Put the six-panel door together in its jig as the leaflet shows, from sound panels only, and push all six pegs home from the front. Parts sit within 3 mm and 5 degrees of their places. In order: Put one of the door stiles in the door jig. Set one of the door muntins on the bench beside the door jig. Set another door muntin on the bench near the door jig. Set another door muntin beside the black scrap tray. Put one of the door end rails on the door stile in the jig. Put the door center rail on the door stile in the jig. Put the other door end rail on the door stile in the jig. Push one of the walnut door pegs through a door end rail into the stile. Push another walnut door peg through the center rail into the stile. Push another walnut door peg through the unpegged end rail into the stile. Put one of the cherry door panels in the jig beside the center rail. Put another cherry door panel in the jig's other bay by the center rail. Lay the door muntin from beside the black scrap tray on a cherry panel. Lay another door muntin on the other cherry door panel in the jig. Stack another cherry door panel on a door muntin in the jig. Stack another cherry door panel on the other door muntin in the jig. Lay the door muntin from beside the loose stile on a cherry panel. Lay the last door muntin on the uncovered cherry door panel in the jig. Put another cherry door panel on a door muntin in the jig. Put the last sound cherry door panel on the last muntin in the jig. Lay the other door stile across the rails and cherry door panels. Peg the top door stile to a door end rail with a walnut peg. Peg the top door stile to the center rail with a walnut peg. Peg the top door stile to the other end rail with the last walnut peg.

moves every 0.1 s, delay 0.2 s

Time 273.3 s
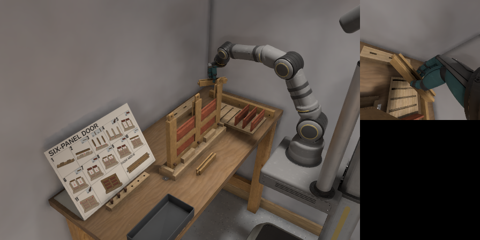C535 R545680600502600498466502594018t514524605i518554606m504553605e608626520

R465466443499476500500
R466467442499477500500
R467469441499478500500
R468471439499478500500
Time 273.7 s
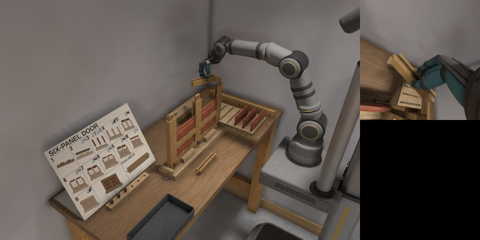C535 R533670583502600498443503582018t514524605i518554606m504553605e610623515

R469473438499479500500
R470475436499480500500
R472478435499481500500
R473482433499484500500
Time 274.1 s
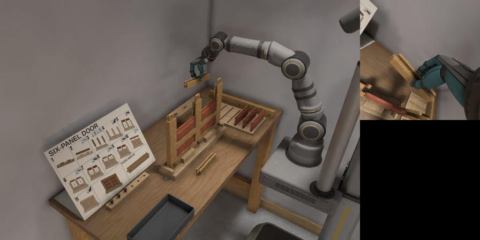C535 R524662566503600498427504569018t514524605i518554606m504553605e611622512

R475487432499488500500
R477493431499493500500
R481500433
R485507440
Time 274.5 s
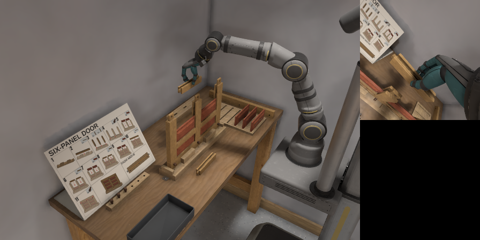C535 R515656545503600498416504554018t514524605i518554605m504553605e609622508

R490512450
R494515466
R497515480
R499511491
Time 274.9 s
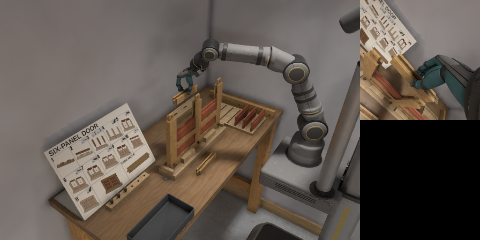C535 R509657524504600498415504552018t514524605i518554606m504553605e608622504

hold
hold
hold
hold
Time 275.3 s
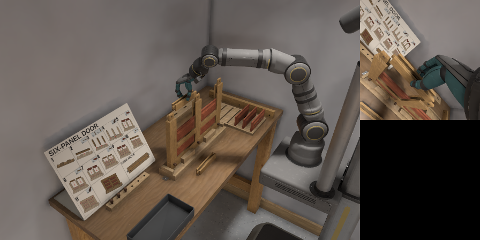C535 R509661521503600498415504552018t514524605i518554606m504553605e608622503

R501500501
hold
R501502501502499498500
R500505501504499497500
R500510501504499497500
R500513501
R500515500
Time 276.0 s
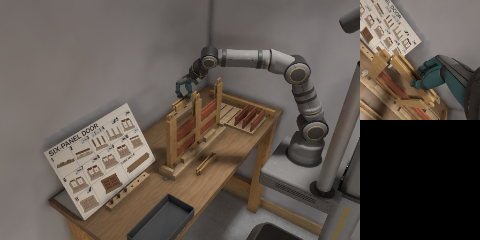C535 R509662521505600500414505551018t514524605i518554606m504553605e608622502

R500515500
R500514500
R500513501
R501512502499500500500
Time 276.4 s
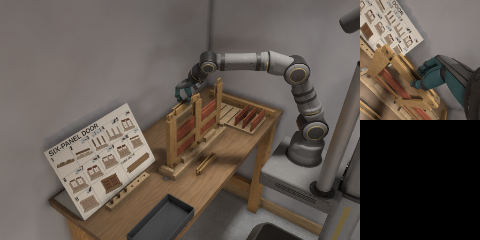C535 R509667520506600501414505551018t514524605i518554605m504553605e608623502

R501512502498500501500
R502512503497500502500
R502511503496500503500
hold
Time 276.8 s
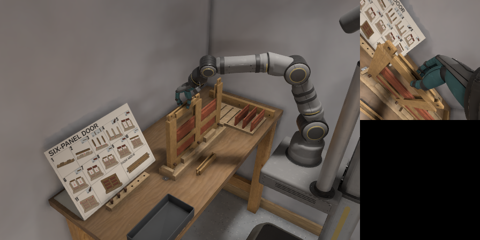C535 R509670521506600501414505551018t514524605i518554605m504553605e608622502

R501504501
hold
hold
hold
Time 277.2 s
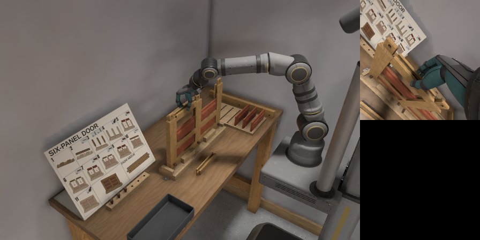C535 R509673521504600497414505551018t514524605i518554605m504553605e609622503

hold
hold
hold
R501500502
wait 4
R500508501
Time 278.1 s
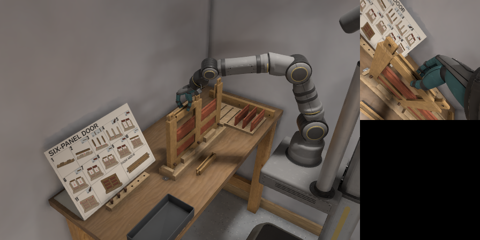C535 R509673521504600497414505551018t514524605i518554605m504553605e609622503

R500517501
R500527501
R501532501
R501531501
R501526501
